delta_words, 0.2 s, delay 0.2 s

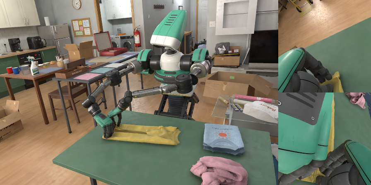R -228 610 1002, 0 100 0, 84 0 -54, 4, tips 15 35 126, 21 55 126, 4 54 126, -13 53 122, -28 53 110. L -199 609 1108, 0 100 0, 99 0 -17, 6, tips 15 -34 125, 21 -54 127, 4 -57 126, -12 -51 122, -28 -57 109. Base. Camera 628, -3 34 94, 100 9 0

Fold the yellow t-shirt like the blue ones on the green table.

R right 2 down 2 near 2 tipaway 0 close 4t500502499i500493499m500493500r500494500l500497500 L right 2 down 3 tipaway 0 close 6t500493499i500507498m500507499r500504500l501508500 B500500500
